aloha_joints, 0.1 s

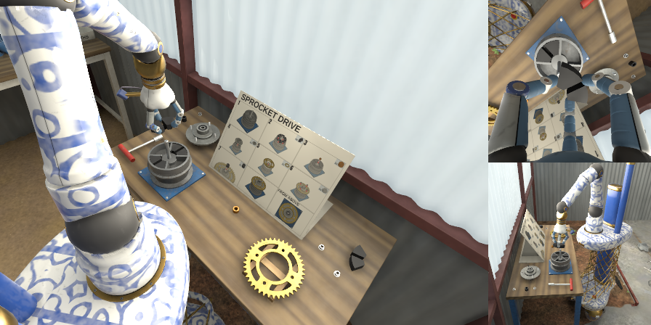R joints -35 16 -30 117 12 43 11, 468 62 216, 11 1 -99, 97 -23 10, 42, tips 0 -28 146, 26 15 146, -24 14 146. Torso joints 576. Base. Camera -161 -244 756, 69 5 -72, 15 -99 7
[-0.612, 0.287, -0.526, 2.040, 0.210, 0.755, 0.194, 0.29, 0.000, -0.028, 0.146, 0.026, 0.015, 0.146, -0.024, 0.014, 0.146, 0.576, 0.000, 0.000, 0.000]

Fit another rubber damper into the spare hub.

[-0.581, 0.409, -0.459, 1.946, 0.255, 0.824, 0.081, 0.19, 0.000, -0.024, 0.145, 0.020, 0.012, 0.144, -0.018, 0.012, 0.144, 0.576, 0.000, 0.000, 0.000]
